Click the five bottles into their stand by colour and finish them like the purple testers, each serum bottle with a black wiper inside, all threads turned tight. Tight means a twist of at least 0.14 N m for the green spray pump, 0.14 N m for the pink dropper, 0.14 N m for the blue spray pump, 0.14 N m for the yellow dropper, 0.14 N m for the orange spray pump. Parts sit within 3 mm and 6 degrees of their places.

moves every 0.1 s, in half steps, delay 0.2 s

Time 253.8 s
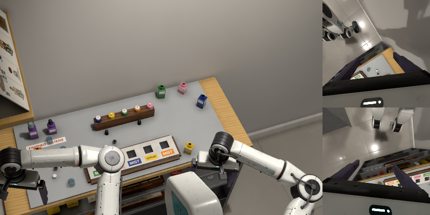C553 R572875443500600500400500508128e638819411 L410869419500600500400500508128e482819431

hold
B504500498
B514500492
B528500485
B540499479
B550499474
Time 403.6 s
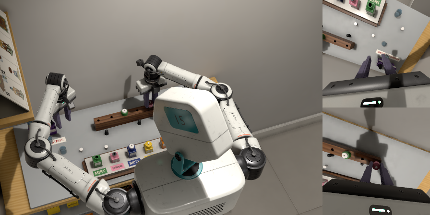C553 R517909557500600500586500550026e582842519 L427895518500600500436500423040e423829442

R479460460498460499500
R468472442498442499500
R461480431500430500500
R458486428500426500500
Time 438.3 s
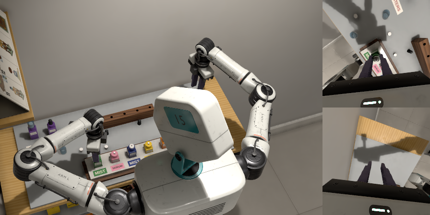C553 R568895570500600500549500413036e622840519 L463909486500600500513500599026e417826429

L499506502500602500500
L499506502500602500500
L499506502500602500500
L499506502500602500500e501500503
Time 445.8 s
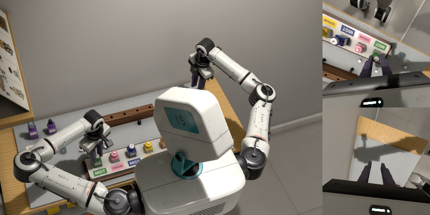C553 R568895569500600500549500413036e622840519 L463910486500600500433500426026e416828429

L499508502500600500500
L499506502500600500500
L499506502500598500500
L499506502500586500500
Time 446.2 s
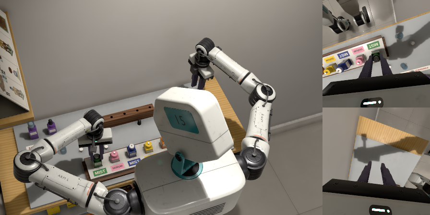C553 R568895569500600500549500413036e622840519 L463910486500600500400500491026e416828429

L499506502500566500500
L500506500500540500500
hold
hold
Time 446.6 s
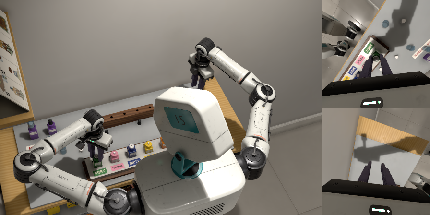C553 R568895570500600500549500413036e622840519 L463910486500600500410500544026e416829429

L500504500500502500510
L500502500500500500500
hold
hold
hold
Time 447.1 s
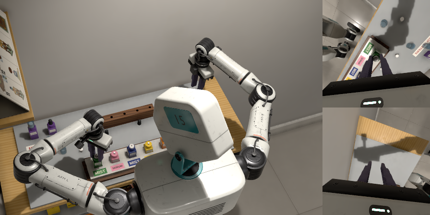C553 R568895570500600500549500413036e622840519 L463910486500600500411500546032e416830429

hold
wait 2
L500480500
L498462499500498500500e500478494
L490454497500496500500
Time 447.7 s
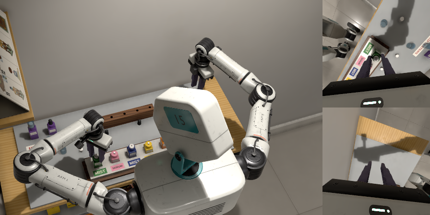C553 R568895570500600500549500413036e622840519 L463910486500600500411500546036e416830429

L479456493500490500493
L452476485500478500500
L426502477500468500500
L412522472500462500500
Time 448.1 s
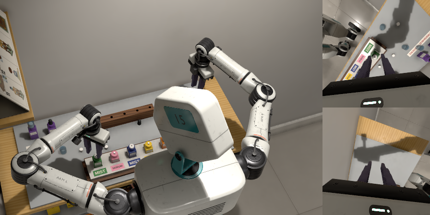C553 R568895570500600500549500413036e622840519 L460900485500600500409500541036e416826426

L409534469497460501500
L413544471497462501500
L417548472500464500500
L420552475502464501500
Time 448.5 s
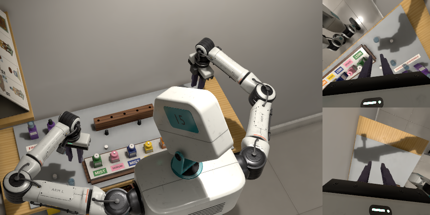C553 R568895570500600500549500413036e622840519 L441906479500600500401500513029e412830412

L426552477499468502500
L445546483499476502500
L466536489499484502500e501502490
L483522495
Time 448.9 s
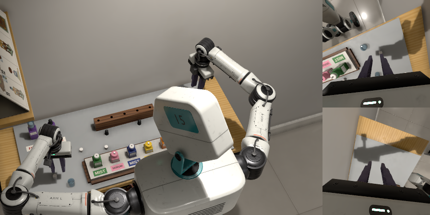C553 R568895570500600500549500413036e622840519 L424917473501600500401501487029e411835401

L494512498502498501500
L500508500
L500504500500500500500
hold
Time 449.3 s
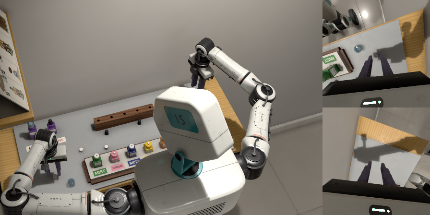C553 R568895570500600500549500413036e622840519 L421922472500600500402500482029e411835400

hold
L502512501
L502524501
L500526500
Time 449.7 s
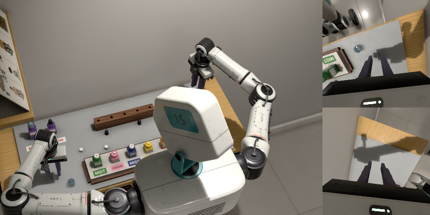C553 R568895570500600500549500413036e622840519 L421922472500600500402500482029e411836400

L498520499500500500478
L500514500
L500508500
L500504500
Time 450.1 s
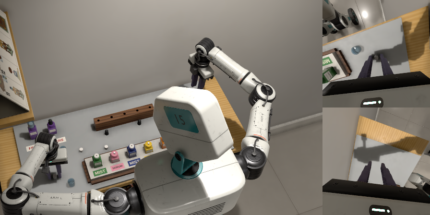C553 R568895570500600500549500413036e622840519 L421927472500600500402500482029e411837401

hold
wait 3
L502484501
L506466502
L527448508
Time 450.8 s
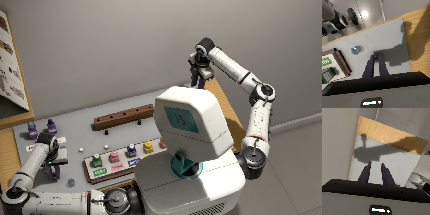C553 R568895570500600500549500413036e622840519 L421928472500600500402500482014e411837402

L550436516
L565436520
L572440525e503474539
L576446526e505472545
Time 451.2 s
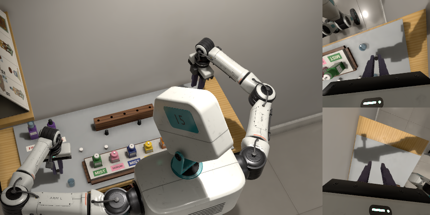C553 R568895570500600500549500413036e622840519 L427917474500600500402500482014e411835402

L578450525e507474550
L581454523e510474554
L582458526
L576468524
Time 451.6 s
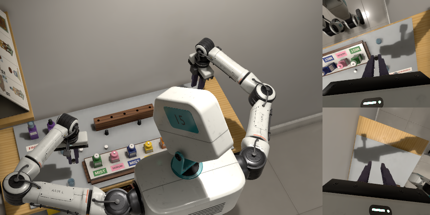C553 R568895570500600500549500413036e622840519 L443905480500600500402500482014e412829412

L565478520
L546492514
L527502508
L513506504
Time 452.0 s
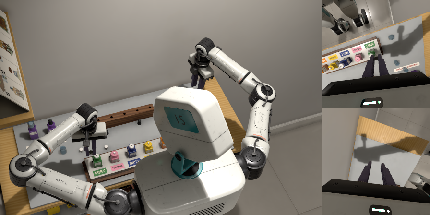C553 R568895570500600500549500413036e622840519 L460898485500600500402500482014e415824424

hold
L500504500
hold
hold
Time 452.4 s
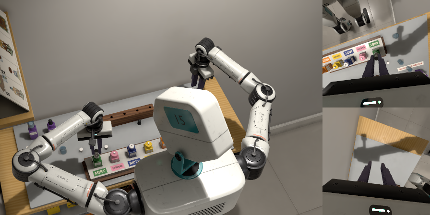C553 R568895570500600500549500413036e622840519 L463898486500600500402500482014e416824428

hold
L500512500
L499524502
L499524502
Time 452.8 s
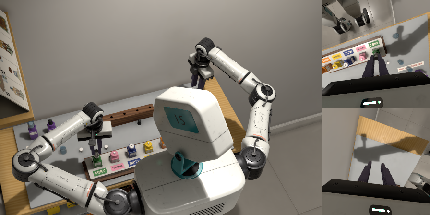C553 R568895570500600500549500413036e622840519 L463899486500600500402500482014e416824427

L500518500
L500510500
hold
L500500500
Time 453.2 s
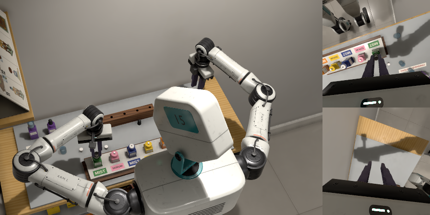C553 R568895570500600500549500413036e622840519 L463903486500600500402500482014e416826428

hold
L500502500
L500510500
L500518500
L500524500
L500530500
